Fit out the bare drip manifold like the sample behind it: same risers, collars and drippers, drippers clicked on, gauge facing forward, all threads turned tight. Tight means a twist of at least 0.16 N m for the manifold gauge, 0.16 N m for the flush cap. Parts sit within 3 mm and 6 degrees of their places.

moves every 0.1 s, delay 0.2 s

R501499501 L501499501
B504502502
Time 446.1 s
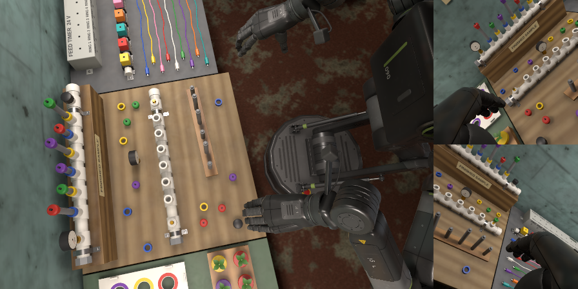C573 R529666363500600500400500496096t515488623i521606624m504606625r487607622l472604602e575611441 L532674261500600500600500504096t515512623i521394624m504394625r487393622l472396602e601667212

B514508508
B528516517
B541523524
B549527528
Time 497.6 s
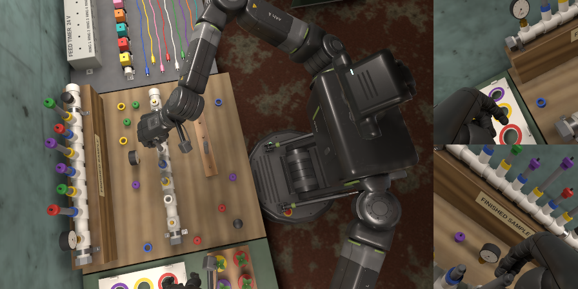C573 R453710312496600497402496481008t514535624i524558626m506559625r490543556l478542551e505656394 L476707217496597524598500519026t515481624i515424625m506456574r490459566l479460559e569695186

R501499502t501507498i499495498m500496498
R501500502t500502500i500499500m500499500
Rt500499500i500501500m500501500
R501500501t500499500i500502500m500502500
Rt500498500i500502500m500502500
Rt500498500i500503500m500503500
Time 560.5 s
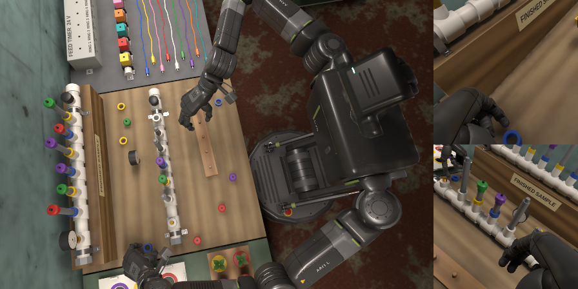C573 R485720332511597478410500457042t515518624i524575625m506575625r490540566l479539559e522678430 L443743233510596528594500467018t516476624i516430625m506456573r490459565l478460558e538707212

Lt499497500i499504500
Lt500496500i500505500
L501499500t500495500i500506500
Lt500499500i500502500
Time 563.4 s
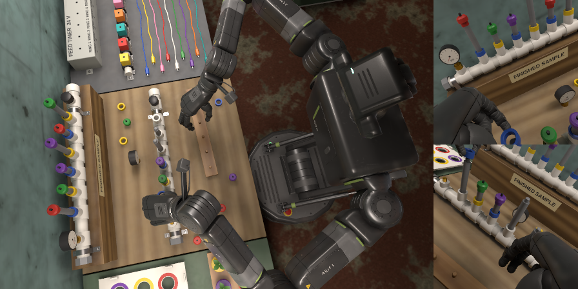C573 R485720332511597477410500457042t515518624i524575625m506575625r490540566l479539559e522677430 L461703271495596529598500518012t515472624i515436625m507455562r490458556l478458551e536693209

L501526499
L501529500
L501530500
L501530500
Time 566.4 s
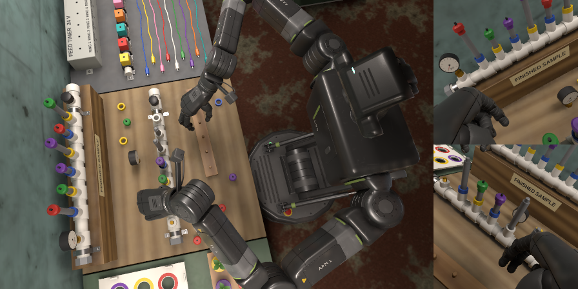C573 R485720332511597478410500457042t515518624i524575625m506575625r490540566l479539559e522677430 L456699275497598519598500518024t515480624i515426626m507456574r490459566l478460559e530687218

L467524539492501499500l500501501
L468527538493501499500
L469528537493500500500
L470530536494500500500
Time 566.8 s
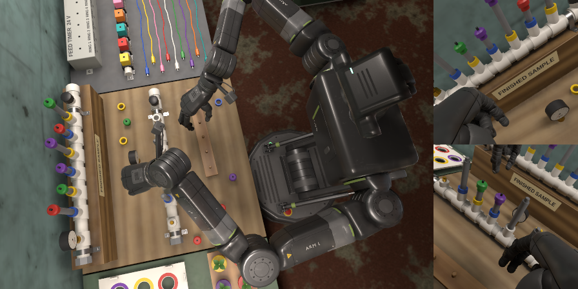C573 R485720332511597477410500457042t515518624i524575625m506575625r490540566l479539559e522677430 L445706288499599510599499517024t515480624i515426626m507456574r490460566l479461559e523685231

L470531536494500500500e491494557
L475529530496500500500e494489551
L482525520497500501500e498490537
R501499499 L491519510e500498520
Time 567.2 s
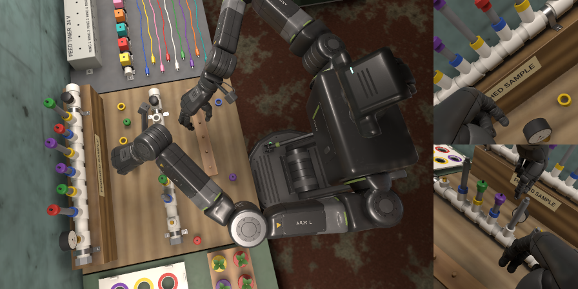C573 R485720332511597478410500457042t515518624i524575625m506575625r490540566l479539559e522677430 L433717302501600502599499517024t515480624i515426626m507456574r490460566l478461560e518685252

L497510503
hold
hold
hold
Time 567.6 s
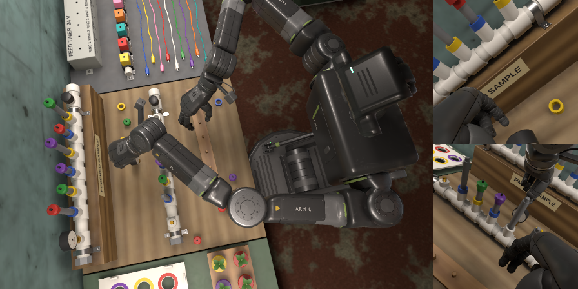C573 R485720332511597477410500457042t515518624i524575625m506575625r490540566l479539559e522677430 L429724306500600500599500517024t515480624i515426626m507456574r490460566l478461560e517682262

L501512499t500498500i500502500
L501523498500499500500t500495500i500506499
L501525498t500498500i500504500
L501514499t500495500i500506500
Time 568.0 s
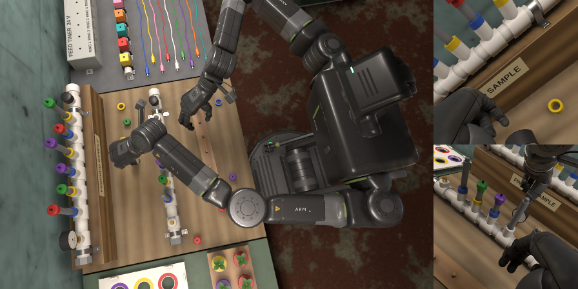C573 R485720332511597477410500457042t515518624i524575625m506575625r490540566l479539559e522677430 L429728306500600500599500517021t515478624i515429626m507456574r490460566l478461560e517685261

L502505500t500496500i500505500
Lt500496500i500506500
L502499499t500496500i500506500
Lt500496500i501506500
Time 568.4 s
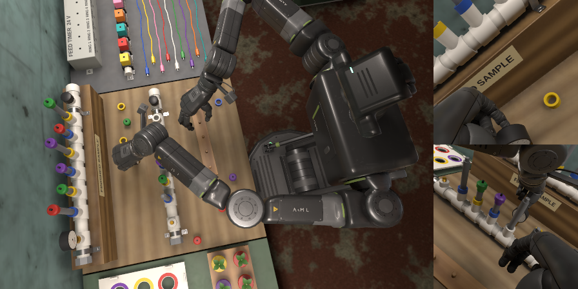C573 R485720332511597477410500457042t515518624i524575625m506575625r490540566l479539559e522677430 L429732306500600500598500518013t515474624i515435626m507456574r490460566l478461560e517687261

Lt500495500i501506500
Lt500495499i501507498
Lt501487496i502514495m500500498r500500498l501499498
Lt502479493i504521491m500500497r500500497
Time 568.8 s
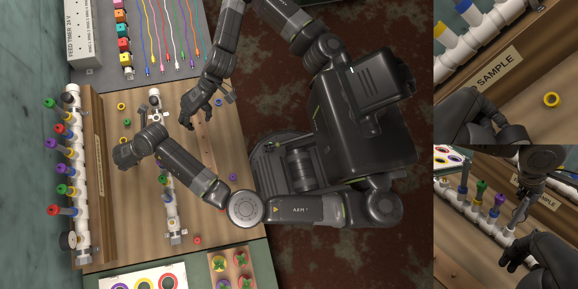C573 R485720332511597477410500457042t515518624i524575625m506575625r490540566l479539559e522677430 L429732306500600500598500518010t515472625i516438626m507456574r490460566l478461560e517687261

Lt502478492m500500497l501499497
Lt502477492i503521491m500500497r500500497
L502498499m500500497r500500497l500500498
Lt504479493m500500497r500500497l500500498
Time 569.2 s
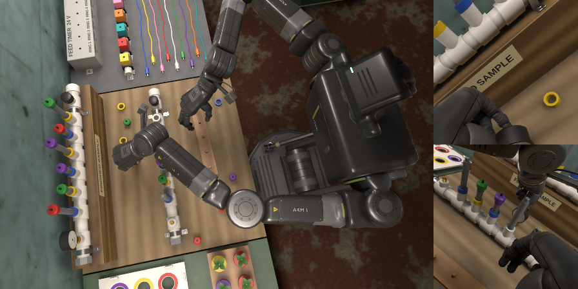C573 R485720332511597477410500457042t515518624i524575625m506575625r490540566l479539559e522677430 L429732306500600500598500518008t515470624i518440626m507456571r490459563l479460557e517687261

Lm500500497r500500497l500500498
hold
Lt503478493i503521492m500500497r500499497l500499498
L502492497
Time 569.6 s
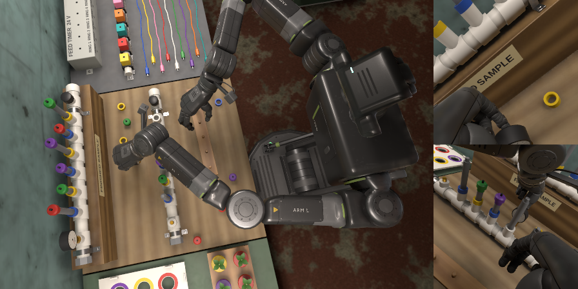C573 R485720332511597477410500457042t515518624i524575625m506575625r490540566l479539559e522677430 L430732306500600500598500518008t515471624i516440625m507456567r490460560l479460554e517687261

L502481495m500500497l500499498
L504471485500501500500m500499498r499499498l500499498
L508466470500502500500
L511469455500503500500e505486454
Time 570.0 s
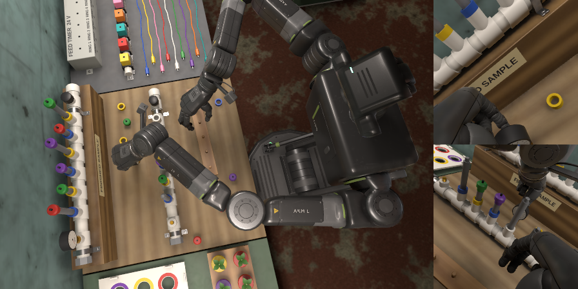C573 R485720332511597477410500457042t515518624i524575625m506575625r490540566l479539559e522677430 L430728305500600500598500518008t515470624i515439626m507456564r490459557l478459552e517686260

L513474447500503500500e509489448
L516480445500503500500e513493447
L520483446500503500500e517497447
L526483449500503500500e521497447
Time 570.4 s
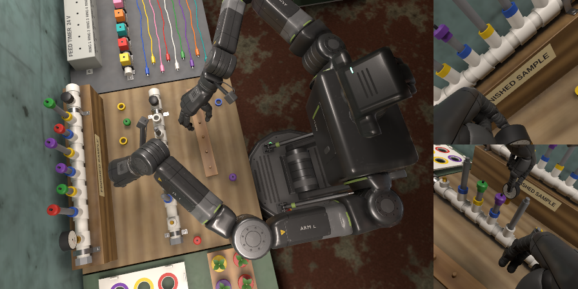C573 R485720332511597477410500457042t515518624i524575625m506575625r490540566l479539559e522677430 L433718288500600500599500514008t515470624i515439626m507455563r490458556l478458551e519681245

L533483452500504500500
L539483457
L544484461500503499500
L545488465500503499500
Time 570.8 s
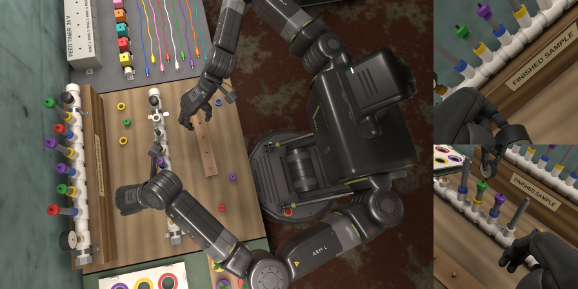C573 R485720332511597477410500457042t515518624i524575625m506575625r490540566l479539559e522677430 L443712269499600500600501509008t515470624i515439626m507455563r490458556l478458551e527679224

L545496468500503499500
L537506474
L524515484501501499500e521507479
L512516493
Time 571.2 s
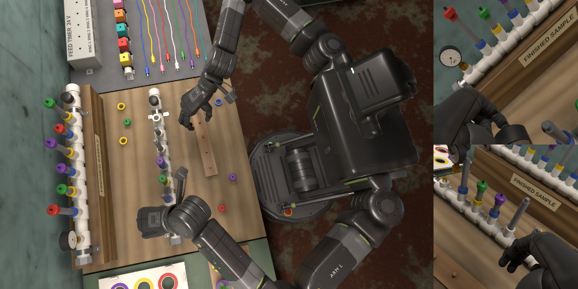C573 R485720332511597477410500457042t515518624i524575625m506575625r490540566l479539559e522677430 L460708256499600500600501506008t515470624i515439626m507455563r490458556l478458551e539680206

hold
hold
hold
hold
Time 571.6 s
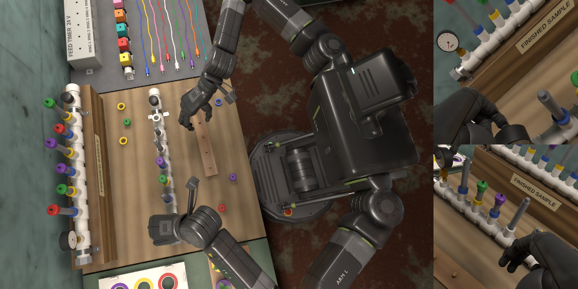C573 R485720332511597478410500457042t515518624i524575625m506575625r490540566l479539559e522677430 L464713253500600501600500505008t515470624i515439626m507455563r490458556l478458551e545683200

L501499500
hold
hold
L500499500
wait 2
L501499500
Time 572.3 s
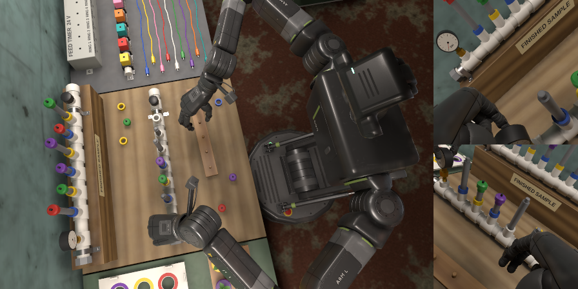C573 R485720332511597477410500457042t515518624i524575625m506575625r490540566l479539559e522677430 L464714253500600501600500505008t515470624i515439626m507455563r490458556l478458551e545683200

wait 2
L501500501
L500501502
L500503502
L501504501
L501505500
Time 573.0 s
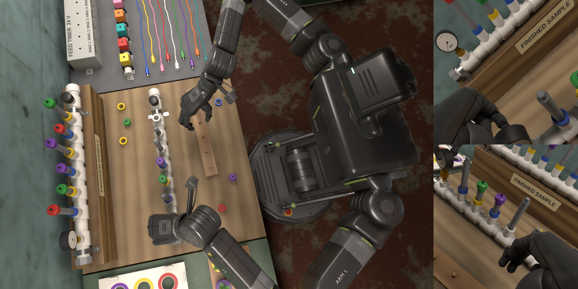C573 R485720332511597477410500457042t515518624i524575625m506575625r490540566l479539559e522677430 L464714253500600501600500505008t515470624i515439626m507455563r490458556l478458551e544683201

L501505500
L501505499
L501505500
hold
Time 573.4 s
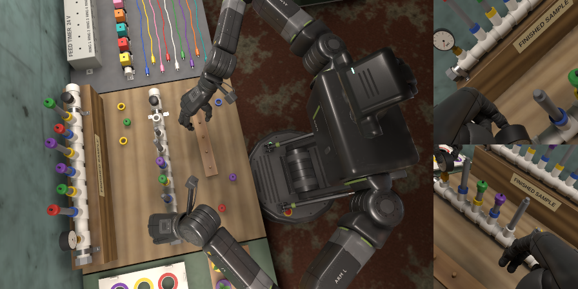C573 R485720332511597477410500457042t515518624i524575625m506575625r490540566l479539559e522677430 L464716254500600501600500505008t515470624i515439626m507455563r490458556l478458551e544684200

L501499500
hold
hold
hold
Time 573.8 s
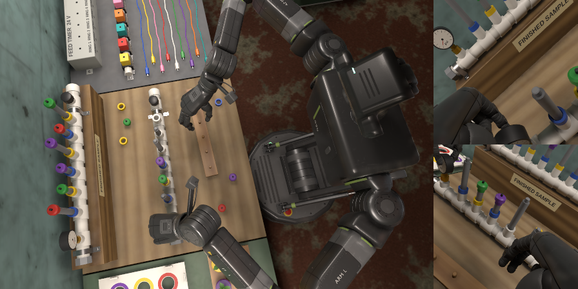C573 R485720332511597477410500457042t515518624i524575625m506575625r490540566l479539559e522677430 L464717253500600501600500505008t515470624i515439626m507455563r490458556l478458551e544684200

hold
hold
L501499501500521500500
L501499501500539500500t502482495i503518494r500499500
L501499500500536501500t501493498i501507498
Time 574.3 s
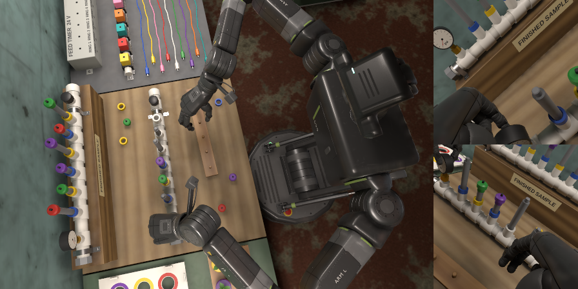C573 R485720332511597477410500457042t515518624i524575625m506575625r490540566l479539559e522677430 L464717254501600500600499499008t515470624i515439626m507455563r490458556l478458551e545685200

L501498500500518501500t500501500i500499500r500501500
Lt499501500r500501500
Lt499502500i500499500
Lt499502500i500498500
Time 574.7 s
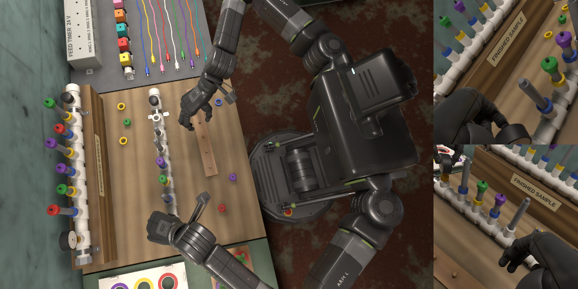C573 R485720332511597478410500457042t515518624i524575625m506575625r490540566l479539559e522677430 L464717254500600500594500467011t517472625i515437626m507455563r490459556l478458551e547686198

Lt499504500i500494500m500500501r500500501l500500501
Lt499509500i500489500m500502504r500501502l500502504
L500499499500499500500t499513500i499485500m500503505r500501505l500501503
L494499493500493500500m499502507l501502505
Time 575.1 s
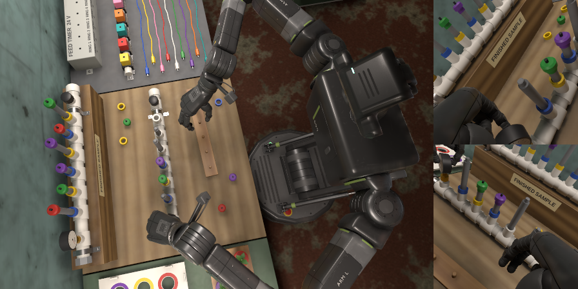C573 R485720332511597478410500457042t515518624i524575625m506575625r490540566l479539559e522677430 L464717254500600500594500467019t516477625i515431626m507456564r490459557l478459552e547686198

L486498487500485500500t500505500m499500506r500499505l500500503
L480498484500480500500m500499505r500500505l500500503
L479498486500479500500m500499503r500500504l500500502
L481499492500479501500
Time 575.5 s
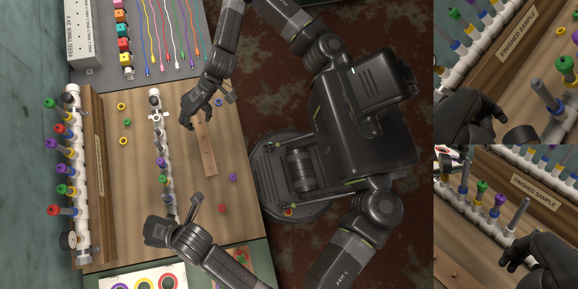C573 R485720332511597478410500457042t515518624i524575625m506575625r490540566l479539559e522677430 L459716250500600501598500482033t515487625i514420626m506457572r490459563l478460557e545686200

L481499498500479501500i501499499r500500501l501500501e484493515
L484499505500479501500m500500501l501500501
L488499510499479500500t501496500
L495499514499478500500l500501501
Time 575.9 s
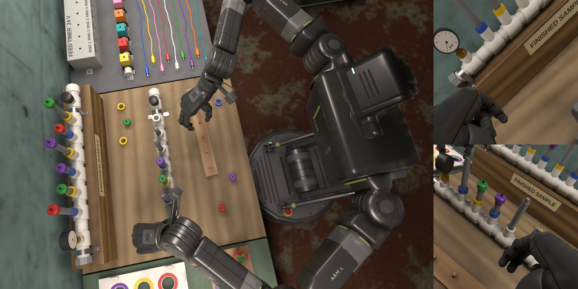C573 R485720332511597478410500457042t515518624i524575625m506575625r490540566l479539559e522677430 L453717248500600501600500506036t514489625i515420625m506457574r490460566l478460559e542685203

L501499517500478500500t504497499
L509499516500479500500
L515500513500480500500t505502500
L520500509499484500500t503505500
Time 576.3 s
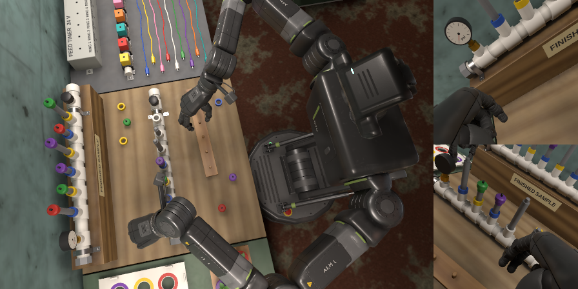C573 R485720332511597478410500457042t515518624i524575625m506575625r490540566l479539559e522677430 L450716252500600501594500534029t514482624i515419625m506457574r490460566l478461560e535682210

L522500504500490500500t501506501e502497498
L522500499500496500500t499506501
L521499493t498505501
L518500487t497504500
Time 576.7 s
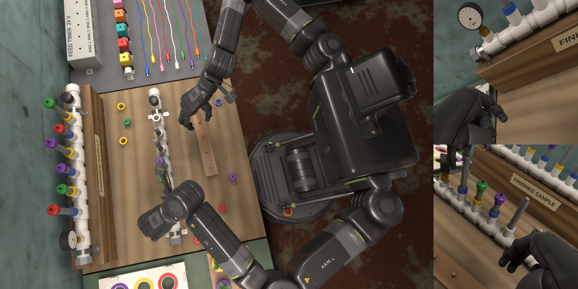C573 R485720332511597477410500457042t515518624i524575625m506575625r490540566l479539559e522677430 L457717256500600501586500551031t519484624i515419625m506457574r490460566l478461560e534682212

L513500483
L506499480t496502500
L501499480t496501500
L494499480t496499500
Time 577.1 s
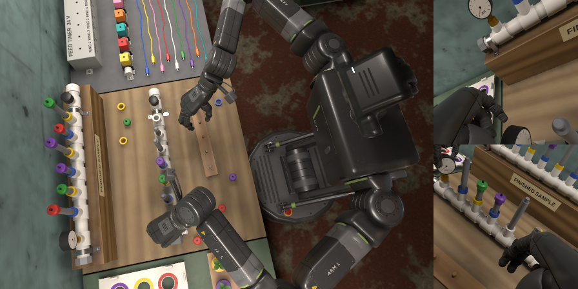C573 R485720332511597477410500457042t515518624i524575625m506575625r490540566l479539559e522677430 L463717251500600501586500551036t518489624i515419625m506457574r490460566l478461560e538682207

L489500484t496497500
L484499489t497496500
L481499495t498494500
L481499502
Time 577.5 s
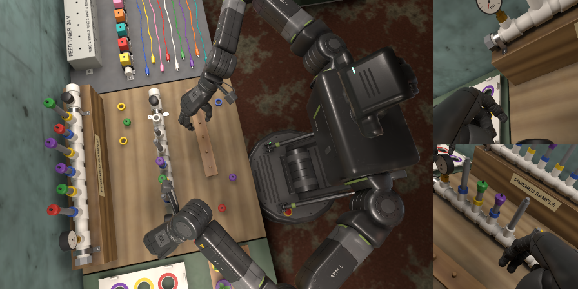C573 R485720332511597477410500457042t515518624i524575625m506575625r490540566l479539559e522677430 L459717244500600501586499551038t513491624i515419625m506457574r490460566l478461560e540683205

L482499508t502494499
L486499514t504494499
L490498518t505496500e487495516
L497499522t506499500
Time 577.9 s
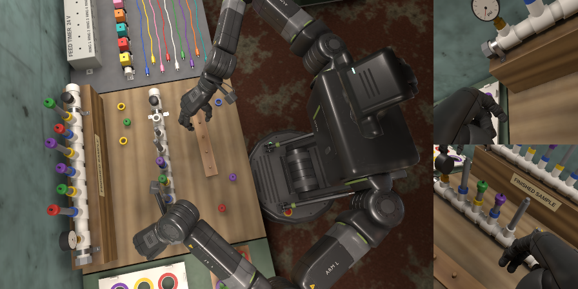C573 R485720332511597478410500457042t515518624i524575625m506575625r490540566l479539559e522677430 L453717245500600501586499551033t510486624i515419625m506457574r490460566l478461560e537683208

L504499522t506502501
L511500520t505504501
L516500516t503506501
L520500509t501506501
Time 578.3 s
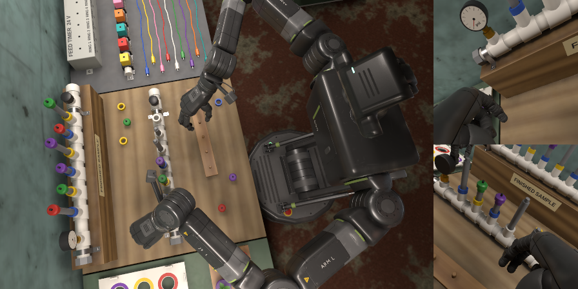C573 R485720332511597477410500457042t515518624i524575625m506575625r490540566l479539559e522677430 L452717253500600501586500551028t517481624i515419625m506457574r490460566l478461560e533681213

L522499502t499506500
L521499495t498506500
L519499490t497505500
L514500485t496503500
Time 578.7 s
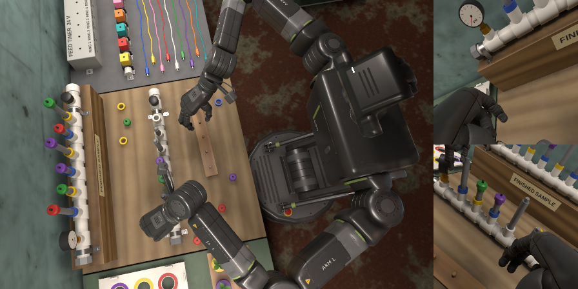C573 R485720332511597477410500457042t515518624i524575625m506575625r490540566l479539559e522677430 L458717255500600501586500551033t519486625i515419625m506457574r490460566l478461560e534682211

L509499481t496502500
L502499479t496500500
L497499479t496499500
L491500482t496498500e503497497
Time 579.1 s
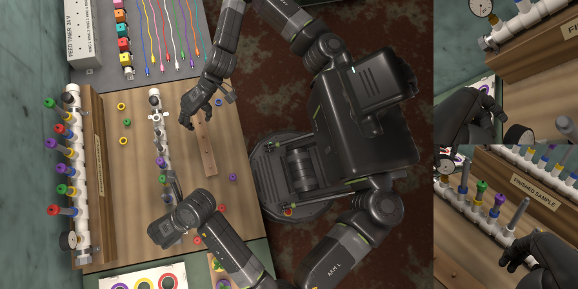C573 R485720332511597477410500457042t515518624i524575625m506575625r490540566l479539559e522677430 L463717250500600501586500551037t517490625i515419625m506457574r490460566l478461560e539683206

L486499486t497496499
L482499493
L481499499t500494499
L482499506t501494500
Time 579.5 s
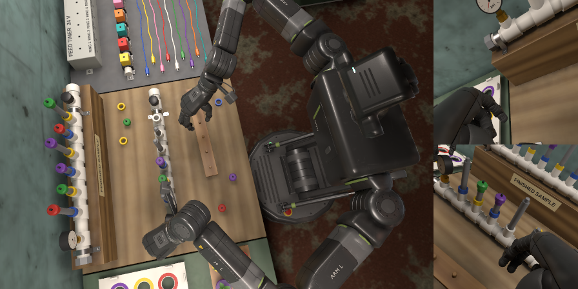C573 R485720332511597477410500457042t515518624i524575625m506575625r490540566l479539559e522677430 L459717243500600501586500551038t513491624i515419625m506457574r490460566l478461560e541682204

L484498511
L488498517t504496501
L493499521t505498501
L501499522t506500501
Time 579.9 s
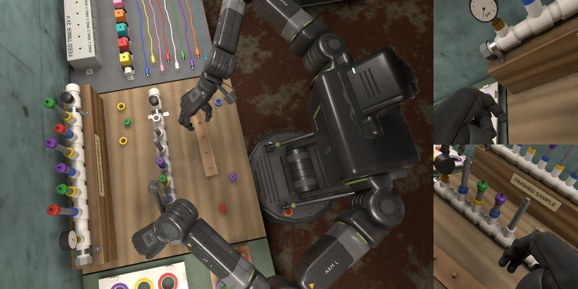C573 R485720332511597478410500457042t515518624i524575625m506575625r490540566l479539559e522677430 L452717245500600501586499551032t510485624i515419625m506457574r490460566l478461560e537682209

L508500521t506503500
L514500517t504505500
L518500512t502506500
L521499505t500506500
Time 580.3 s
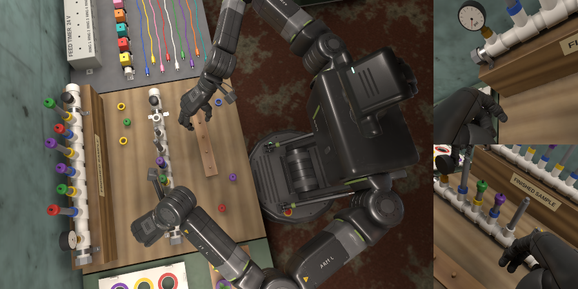C573 R485720332511597477410500457042t515518624i524575625m506575625r490540566l479539559e522677430 L452717253500600501586500551028t517481624i515419625m506457574r490460566l478461560e533682213

L522499499t499506500e508498489
L520499492t497505500
L517500486t496504500
L511499482t496503500
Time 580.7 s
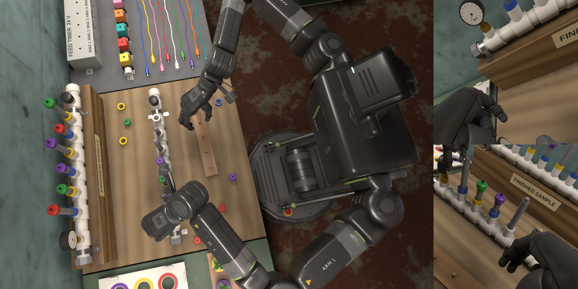C573 R485720332511597477410500457042t515518624i524575625m506575625r490540566l479539559e522677430 L459718255500600501586500551033t519486624i515419625m506457574r490460566l478461560e535683211

L507499481500499499500t496499500i500502500
L504499491500496500500t497497500
L503500502500493500500t498489500i500509500m500500498r500500499l501500499
L503500513500491500500t500482498i501515498m500500497r500500497l501500497
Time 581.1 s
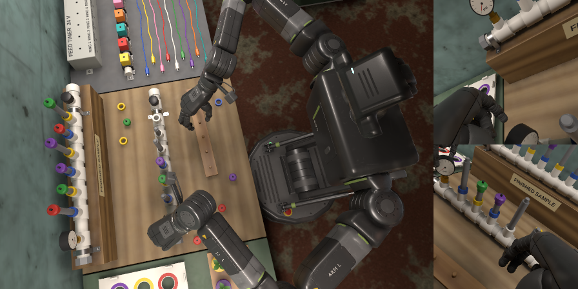C573 R485720332511597477410500457042t515518624i524575625m506575625r490540566l479539559e522677430 L463718249500600501586500552036t517490624i515420625m506457574r490460566l478461560e539683205

L503499515499490500500t501478496i502519496m500500497
L502498511499493500500t500502500i500495501m500500502r500500501l500500501
Lt499509501m500500502l500500502
Lt499513502i498487502m500500502
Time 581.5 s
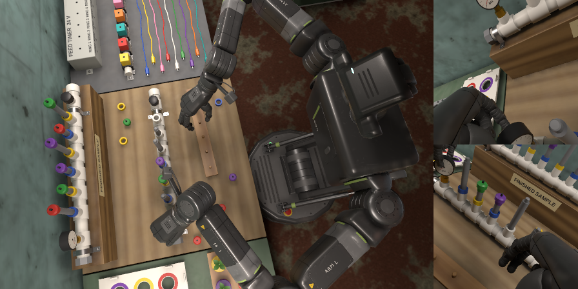C573 R485720332511597477410500457042t515518624i524575625m506575625r490540566l479539559e522677430 L464718253500600500579500561011t516472623i517437623m506457571r490460563l479461557e537683209

Lt500505501i499496500r500500501
Lt500501500
L501499500501497500500t500499500i500501500
L501500500501492500500
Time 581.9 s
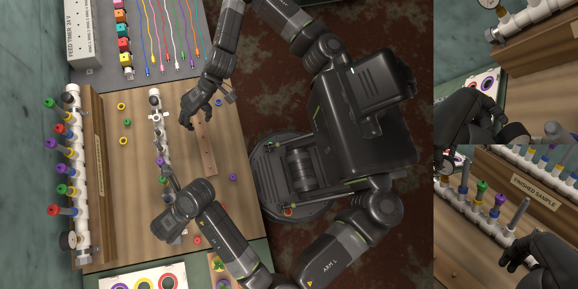C573 R485720332511597477410500457042t515518624i524575625m506575625r490540566l479539559e522677430 L464718253500600500578500562029t515484625i515423625m506457574r490460566l479461559e535682210

L501500500500487500500
L501499500500485500500
L501498500500487500500
L501498500500492500500
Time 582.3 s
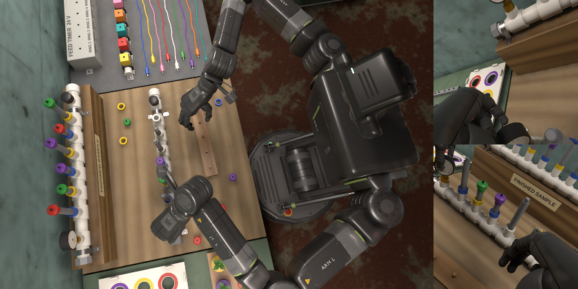C573 R485720332511597477410500457042t515518624i524575625m506575625r490540566l479539559e522677430 L464718253500600500570500571028t515483624i515424625m506457574r490460566l479461559e534683212

Le498496503
hold
L501499499
Lt500498500i500502500
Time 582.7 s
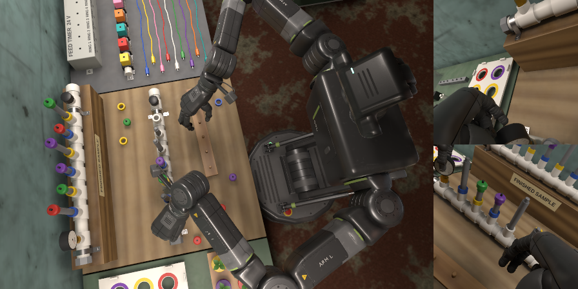C573 R485720332511597477410500457042t515518624i524575625m506575625r490540566l479539559e522677430 L464718254500600500563499577028t515483624i515424625m506457574r490460566l479461559e532682214

L501499499t500495500i500505500
Lt500495500i500505500
Lt500495500i500505500
Lt500496500i500505500
Lt500496500i500505500
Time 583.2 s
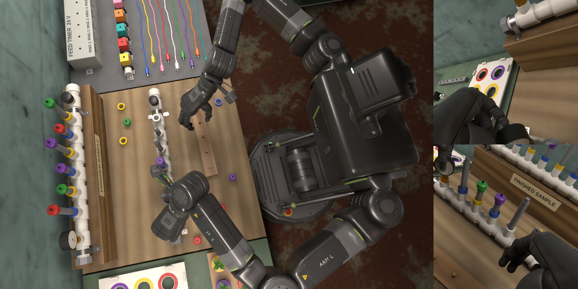C573 R485720332511597477410500457042t515518624i524575625m506575625r490540566l479539559e522677430 L464718253500600500563499577021t515479625i515428625m506457574r490460566l479461559e532681214

Lt500495500i500505500
Lt500495500i500505500
Lt500495500i500505500
Lt500495500i500506500
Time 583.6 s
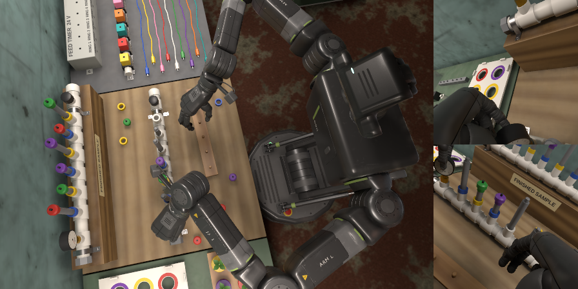C573 R485720332511597477410500457042t515518624i524575625m506575625r490540566l479539559e522677430 L464718253500600500563499577015t515475625i515433626m506457574r490460566l479461559e532681214

Lt500495500i500501500
Lt500496498i501506498
L501500500t501485495i503516494m500500498r500500498l500499498
Lt502476491i504526490m500500497r500500497l501500497
L501499500500503500500t503473489i505528488m500500497l501500497
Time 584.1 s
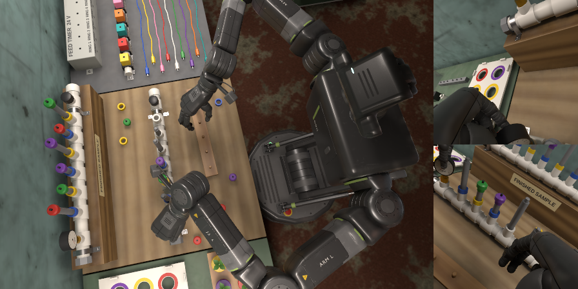C573 R485720332511597477410500457042t515518624i524575625m506575625r490540566l479539559e522677430 L464718253500600500563500577008t515470624i515437626m506457574r490460566l479461559e532681214

L502499500500510500500m500500497r500500497l501499498
L502499500500517501500m500500497r500500497l501500498
L501499500500520501500m500500497l500500498
L501499500500521500500m500500497r500500497l500500498
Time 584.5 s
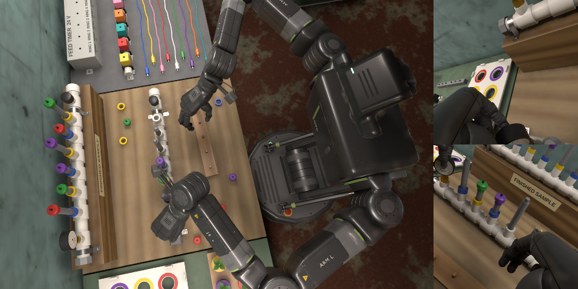C573 R485720332511597477410500457042t515518624i524575625m506575625r490540566l479539559e522677430 L464718253500600500567500574006t515469624i515438625m506457571r490460563l479461556e533682213

L501499500500521500500
L501499500501521500500m500500497r500499497l500499498
L501499500501520500500
L501499500500520500500m500500497l500499498e511500489
